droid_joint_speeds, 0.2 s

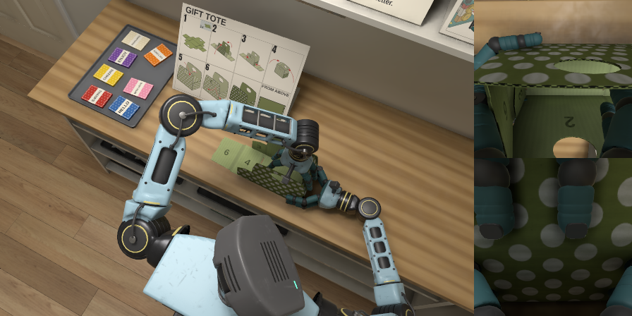R joints 24 37 -40 95 120 -56 7, 454 -20 833, 3 98 -18, 100 -3 0, 112, tips 18 -65 128, 19 66 128, -19 63 129, -19 -63 129. L joints 117 13 -116 93 -63 72 158, 446 8 900, 0 0 -100, 2 100 0, 112, tips 19 66 131, 19 -66 131, -19 -66 131, -19 66 131. Torso joints 603. Base. Camera -18 -29 1929, 38 18 -91, 45 -89 1

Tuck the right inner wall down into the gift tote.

[0.00, 0.00, 0.00, -0.01, 0.00, 0.00, 0.00, 0.10, 0.000, -0.009, 0.000, 0.000, 0.010, 0.000, 0.000, 0.015, 0.000, 0.000, -0.020, 0.000, -0.04, 0.13, -0.09, 0.12, -0.09, -0.09, -0.02, 0.06, 0.000, 0.000, 0.000, 0.000, 0.000, 0.000, 0.000, 0.000, 0.000, 0.000, 0.000, 0.000, 0.000, 0.000, 0.000, 0.00]
